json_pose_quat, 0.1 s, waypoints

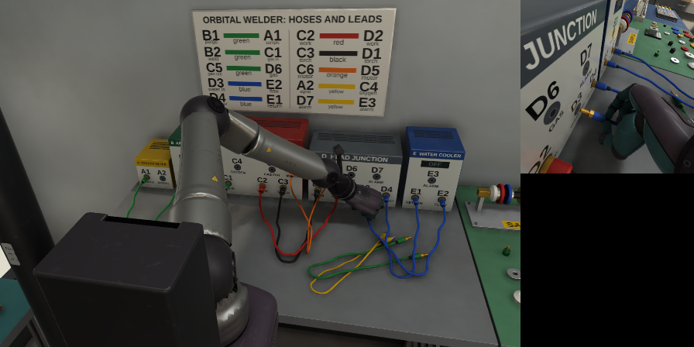R 643 -264 20, 43 0 -90, 0 -100 0, 0, tips 17 36 107, 19 55 108, 7 45 66, -10 43 58, -21 40 53. Base. Camera -368 -211 761, 83 21 -53, 21 -98 -5
{"arm": {"position": [0.643, -0.264, 0.020], "rotation": [0.001, -0.975, -0.001, -0.223], "gripper": 0.000, "thumb": [0.017, 0.036, 0.107], "index": [0.019, 0.055, 0.108], "middle": [0.007, 0.045, 0.066], "ring": [-0.010, 0.043, 0.058], "little": [-0.021, 0.040, 0.053]}, "base": [0.000, 0.000, 0.000]}

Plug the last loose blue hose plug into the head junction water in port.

{"arm": {"position": [0.648, -0.263, 0.020], "rotation": [0.002, -0.976, -0.003, -0.220], "thumb": [0.018, 0.040, 0.105], "index": [0.019, 0.052, 0.106], "little": [-0.021, 0.042, 0.052]}}
